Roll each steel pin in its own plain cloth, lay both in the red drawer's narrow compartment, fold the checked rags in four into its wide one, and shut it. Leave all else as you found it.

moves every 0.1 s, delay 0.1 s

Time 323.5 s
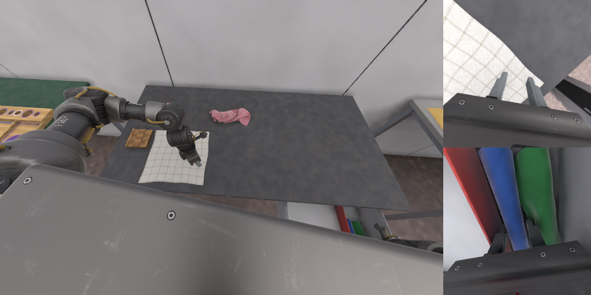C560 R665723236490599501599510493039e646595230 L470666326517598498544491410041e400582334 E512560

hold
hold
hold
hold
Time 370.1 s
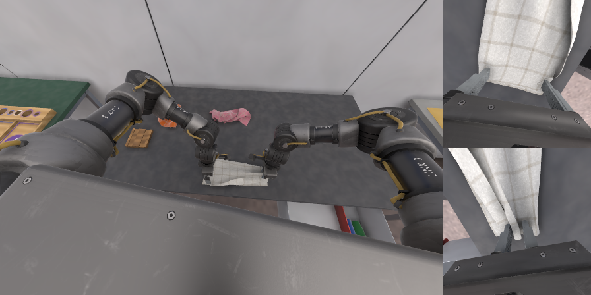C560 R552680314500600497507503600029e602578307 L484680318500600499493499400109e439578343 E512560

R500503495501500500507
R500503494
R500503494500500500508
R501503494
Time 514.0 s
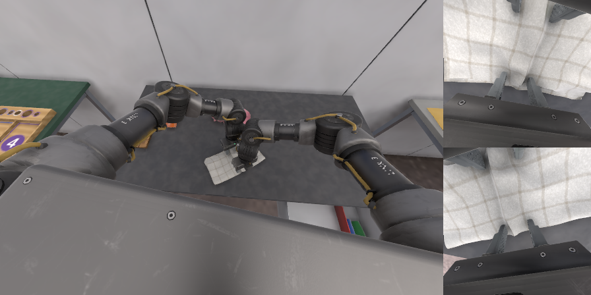C560 R525681322500600500590500545043e579586311 L512680348501600500411501455044e460582338 E512560

R500501500500500500494 L500502500500500500494
hold
hold
hold
R500501500500500500494 L500502500500500500494
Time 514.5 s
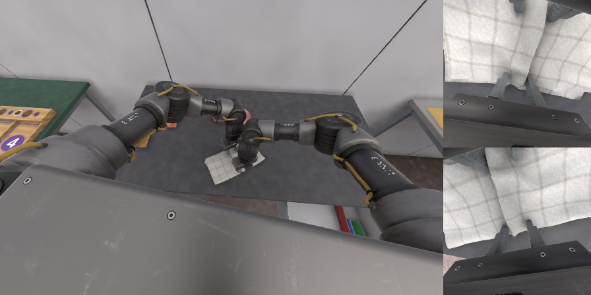C560 R525681322500600500590500545038e579586311 L512680348500600500411500455038e460582338 E512560

hold
hold
hold
R500501500500500500495 L500502500500500500495
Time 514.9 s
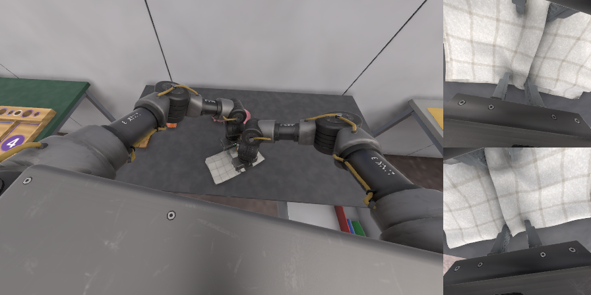C560 R525681322500600500590500544032e579586311 L512680348500600500411500455032e460582338 E512560

hold
hold
hold
R501501500500500500494 L500502500500500499494
hold
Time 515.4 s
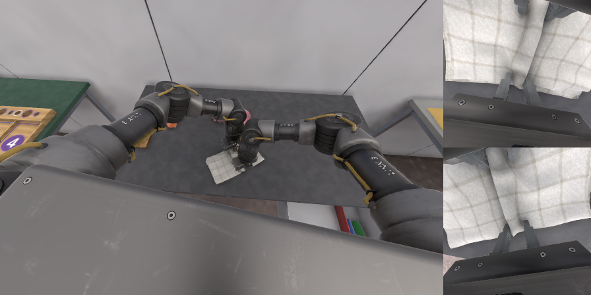C560 R525681322500600500590500544021e579586311 L512680348500600500410500455022e460582338 E512560

hold
hold
R500501500500500500495 L500502500500500500494
hold
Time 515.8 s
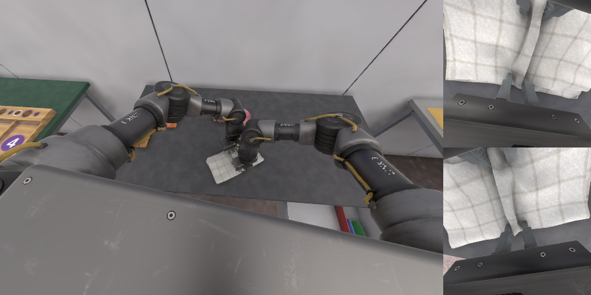C560 R525681322500600500590500544016e579586311 L512680348501600500410501455016e459582338 E512560

hold
hold
R500501500499500500494 L500502500500500500494
hold
hold
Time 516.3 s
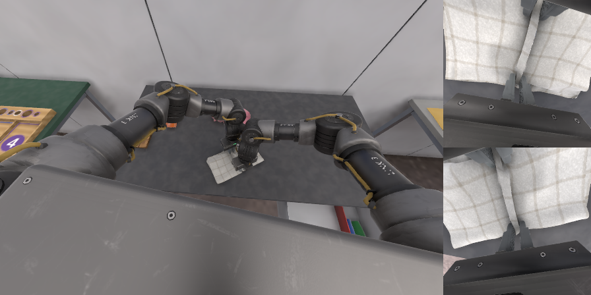C560 R525681322500600500590500544012e579586311 L512680348501600500410501456010e460582338 E512560

hold
R501501500500500500495 L500502500500500500497
hold
hold
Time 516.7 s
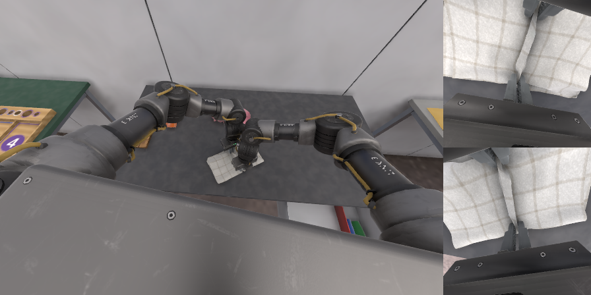C560 R525681322500600500590500544007e579586311 L513680348501600500410501456005e460582338 E512560

hold
L500502501500500500495
hold
hold
hold
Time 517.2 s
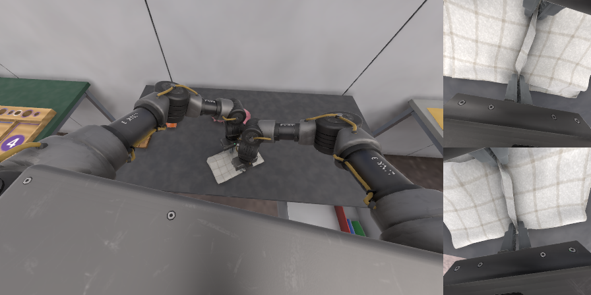C560 R525681322500600500590500544007e579586311 L513680348501600500410501456003e460582338 E512560

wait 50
R500495500 L500496500
R500489500 L500490500
R500483500 L500483501
R500480500 L500479500
R500477500e502479507 L499477500
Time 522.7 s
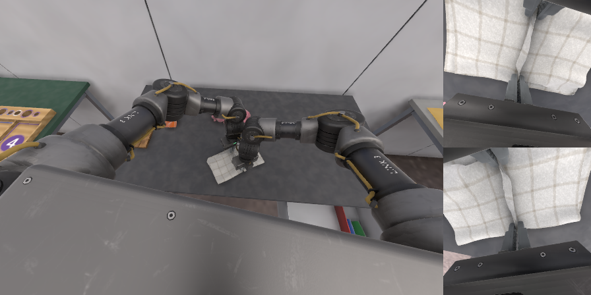C560 R525676322500600500590500544005e580582312 L513676347501600500410501456003e458579339 E512560

R500476499500500500495e500473509 L499476500
R500474500e500471509 L499474501
R500472500e500469508 L500472500e499477507
R500468500e500466508 L500469500e500469508
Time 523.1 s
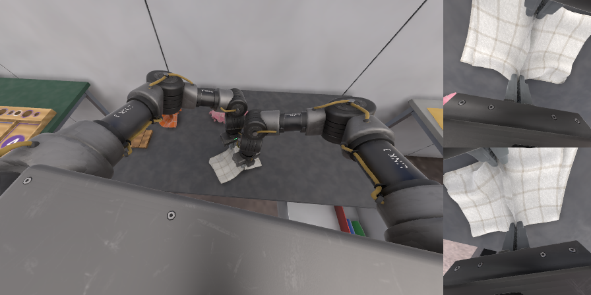C560 R525667322500600500590500544003e580572316 L512667348501600500410501456003e457573342 E512560

R500468499e501469507 L500468500e501467507
R501479499e501481503 L500478500e501476505
R501491500 Le502488502
R500499500
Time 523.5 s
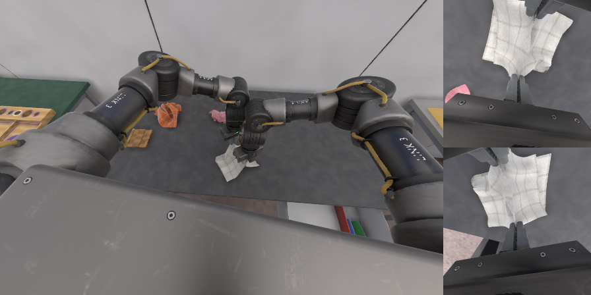C560 R525657322500600500590500544003e581563318 L512656348501600500410501456003e457563344 E512560

hold
hold
hold
hold
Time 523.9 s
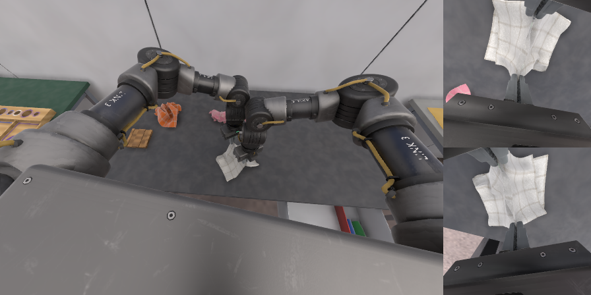C560 R525656322500600500590500544003e580563317 L512656348501600500410501456003e457563344 E512560

R500513499 L499513500
R500527500 L500526500
R500533500 L500533500
R501531500 L500531501
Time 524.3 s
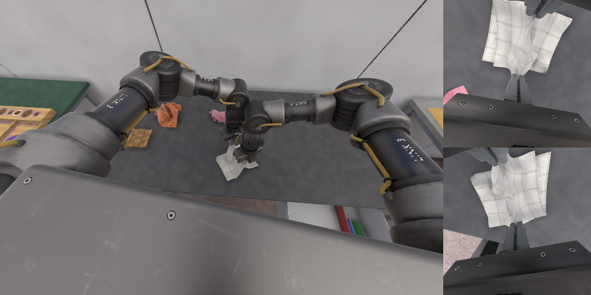C560 R525663322500600500590500544003e580569317 L512662348501600500410501456003e458568343 E512560

R500527500 L500527500500499500500
R500524499 L500523499
R500521499 L500520499
R500519500 L500519500
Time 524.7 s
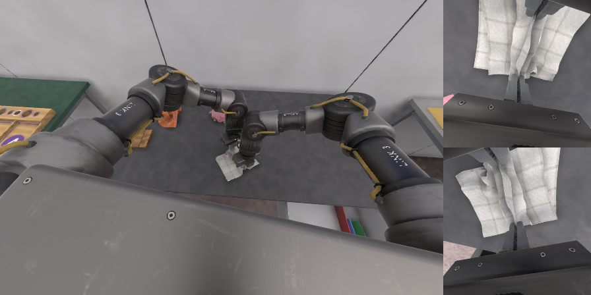C560 R525673322500600500590500544003e578576315 L512673348500600499411500455003e460575341 E512560

R500517500e497509497 L500517500
R500514500e496506498 L500514501
R501509499 L500508500
hold
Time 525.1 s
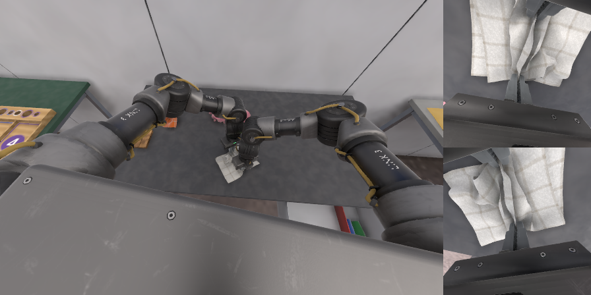C560 R525679322499600500590500545003e577579314 L512679348500600499411500455003e461578339 E512560

hold
hold
hold
L499500501500500500515
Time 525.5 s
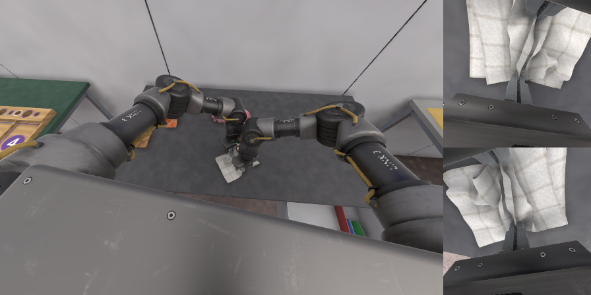C560 R525679322499600500590500544003e577579314 L513680348501600500411500455003e461578339 E512560

L499500501500500500511
hold
hold
hold
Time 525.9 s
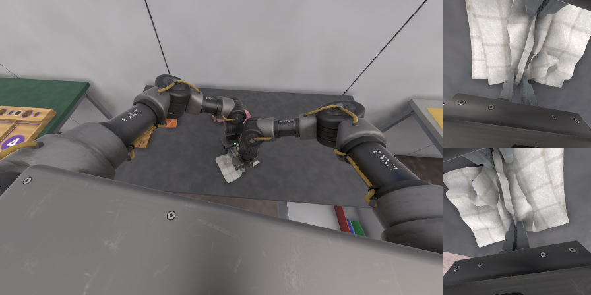C560 R525679322500600500590500544003e577579314 L512679348501600499411500455014e461578339 E512560

L501500500
L501500500500500500514
hold
hold
hold
